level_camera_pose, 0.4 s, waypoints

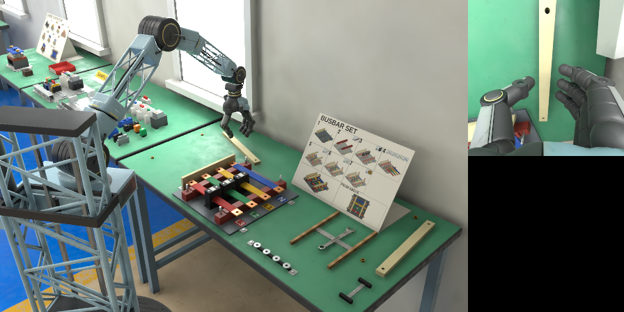R -22 992 1966, 3 100 1, 91 -3 42, 42, tips 0 -34 176, 30 32 178, 0 32 178, -30 31 178. Base. Camera 1066, -2 49 87, 100 4 0
R495748742503600501591497542042t500500500i500500500m500500500r500500500 B500500500

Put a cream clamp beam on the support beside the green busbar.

R494757742503600501590497543041
